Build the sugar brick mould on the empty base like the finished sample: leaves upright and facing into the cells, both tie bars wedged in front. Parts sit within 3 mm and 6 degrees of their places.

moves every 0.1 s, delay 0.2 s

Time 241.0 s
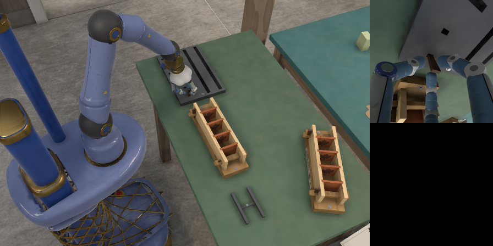C553 R499772497525596510590473535020t500482647i516509647m485509647e443653451

Rt500505500i495497500m505497500
Rt500505500i495497500m505497500
Rt500505500i495497500m505497500
Rt500505500i499500500m501499500
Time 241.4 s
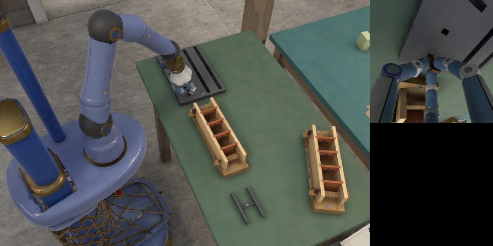C553 R499772497525596510590473535008t500488647i511506647m490506647e443653451

Rt500505500m501500499
Rt500502498i494497496m507497496
Rt500504496i489494494m511494494
Rt500505496i488494494m512493494
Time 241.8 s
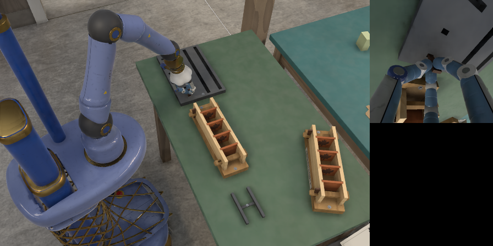C553 R499772497525596510590473535004t500493647i510506648m490505648e443653451

Rm510495495
Ri490496495
hold
hold
R500489500
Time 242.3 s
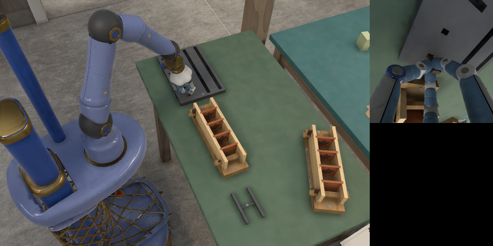C553 R499772497525596510590473535001t500494645i509503647m492503647e443653451

R500477500
R501463496501500499500
R504455490503500500500
R509458472504500501500
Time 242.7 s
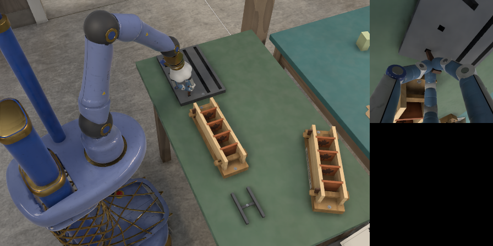C553 R499765497525596510590473535001t500494645i509503647m492503647e441652448

R513469454505500501500
R516481443506501501500
R518490440506501501500t500504498m511496494
R519496439506501501500
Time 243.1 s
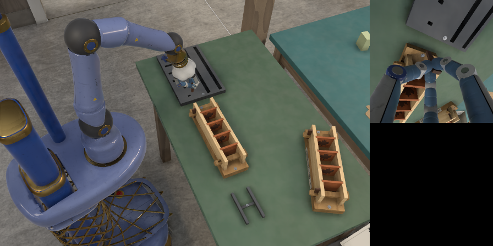C553 R503750483525595517590471533000t500494645i509503647m492503647e431648435

R518498438505500500500
R518499437505500500500
R518499437505500500500
R519500438505501501500
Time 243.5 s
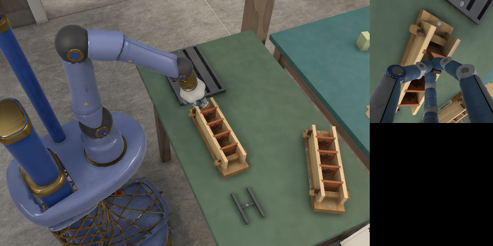C553 R511748458524594526590469529000t500494645i509503647m492503647e427647427

R518500438505501500500
R518500438505500500500
R518501438505500500500
R517508444505500500500
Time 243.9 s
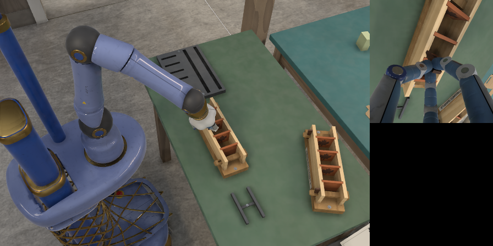C553 R518747431524591534591467525000t500494645i509503647m492503647e434648427

R514514453504500500500t500503498i489497494m511497494
R509517469502501500500
R504518485
R501512496
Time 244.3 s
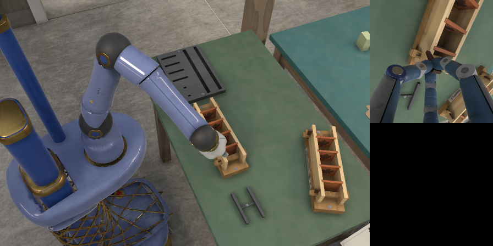C553 R525751409523589540591466523000t500494645i509503647m492503647e452653426

hold
hold
hold
hold
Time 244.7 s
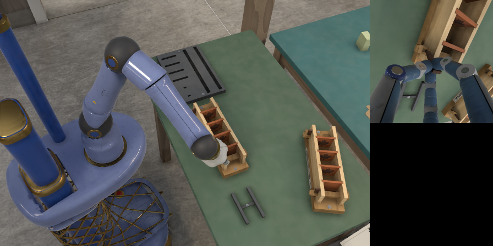C553 R525755407524588540591466522000t500494645i509503647m492503647e457655425

R500501500500500499500
R501503500500499499500
R501505500500499498500
R501506500500499498500
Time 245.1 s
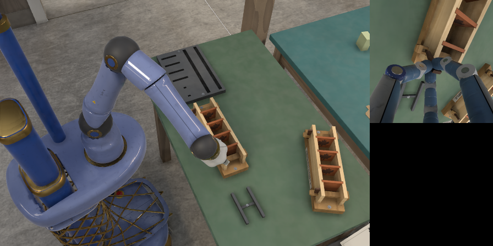C553 R525755407524588540591465522000t500494645i509503647m492503647e457655425

R500505500
R501505500
R501506500
R501505500
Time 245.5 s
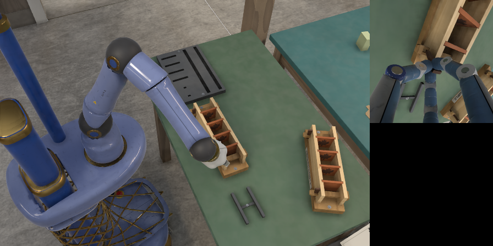C553 R526758407525588540590463523000t500494645i509503647m492503647e458655424

R501504500
R501503500
R501502499
hold
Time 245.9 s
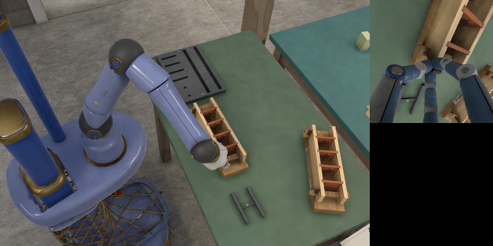C553 R526760407525588540590463523000t500494645i509503647m492503647e460656424

R500501500499500499500
R499501502495500498500
R498500505491500496500
R497500506489500495500
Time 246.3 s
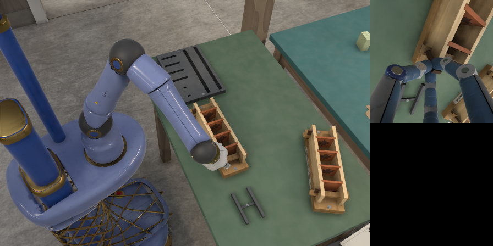C553 R526761407526588539590463524000t500494645i509503647m492503647e460656424

R497501506489500495500
R498502506489500496500
R498502506489500496500
R498503506490500496500
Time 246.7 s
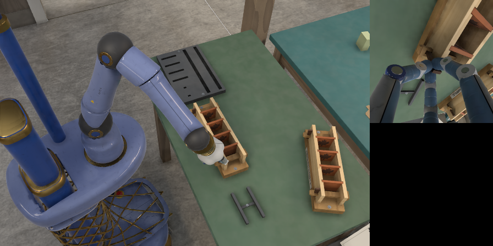C553 R526761409532591526587461530000t500494645i509503647m492503647e453653427

R499504504493500498500
R500505501
R500506500
R500506500
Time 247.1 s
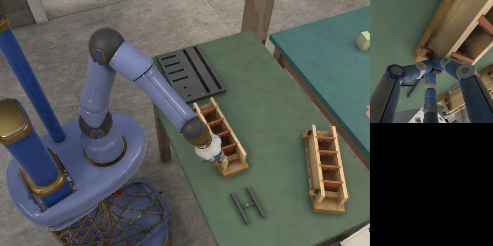C553 R525763411536592514585461535000t500494645i509503647m492503647e448651429

R500506500
R500506500
R500506500t500503499i488496494m512497494
R500505500
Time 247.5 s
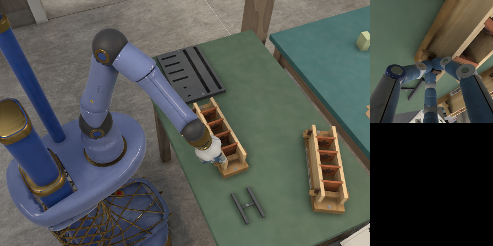C553 R525765411536592514586461535000t500494645i509503647m492503647e450652429

R500504500
hold
R500500500
hold
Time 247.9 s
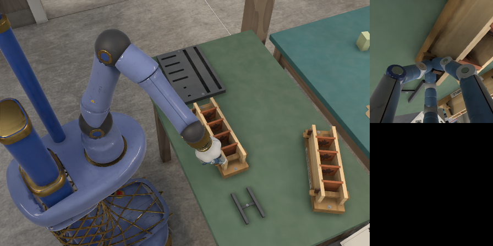C553 R525767411536592514585461535000t500494645i509503647m492503647e451652429

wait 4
R499500500t500502499i491497495m509497495
R498500499t500501500i497499499m503499499
R498500499t500499500i501500500m499500500
R497500499t500498500i501501500m499501500
R496499499t500497500i501501500m499501500
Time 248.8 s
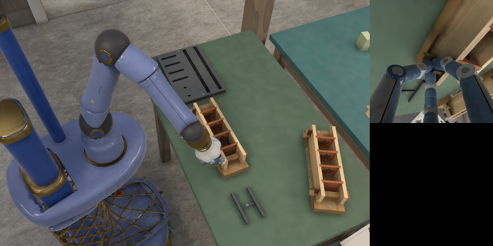C553 R525767411536592514585461535001t500494646i509504647m492503647e451652429

R496497498t500497500i502501499m498501499
R496495498t500494500i504503499m495503499
R496493499t500497501i501502500m498502500
R495488498t500492501i505504500m495504500
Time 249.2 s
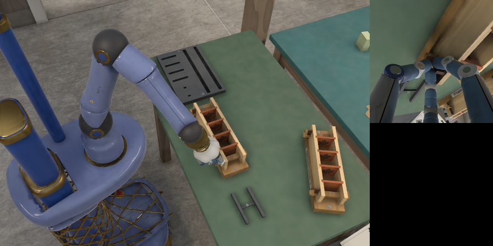C553 R523767410536592514585461535005t500491646i511505647m490504647e450652428

R494481497t500488501i509506500m492506500
R493471497t500483500i513508500m487508500
R491463497t500482500i516510500m484510500
R491460497t500485500i513508500m486508500
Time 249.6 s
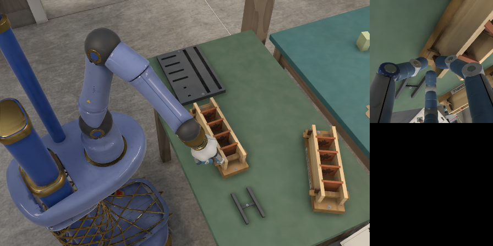C553 R521761409536592514585461535019t500483647i516508646m485508646e444650427

R492460496
R493465496
R494471497
R497480498
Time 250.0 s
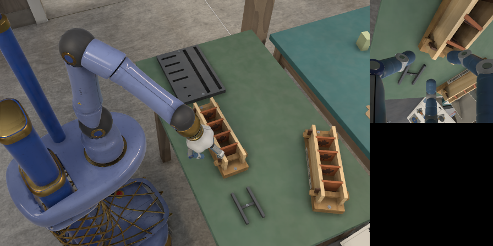C553 R518745408536592514585461535056t500464647i531518646m469517646e429648424

R499488499
R500495500
hold
hold
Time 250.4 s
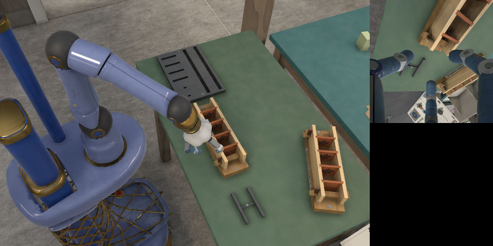C553 R516736407536592514585461535059t500462647i533519646m467518646e422647422

hold
hold
hold
hold
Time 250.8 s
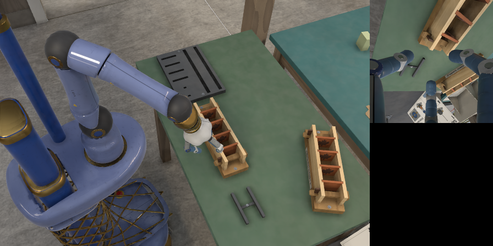C553 R516736407536592514585461535059t500462647i533519646m467518646e422647422

hold
hold
hold
hold
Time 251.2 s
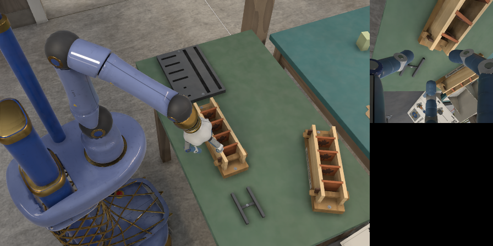C553 R516736407536592514585461535059t500462647i533519646m467518646e422647422

done
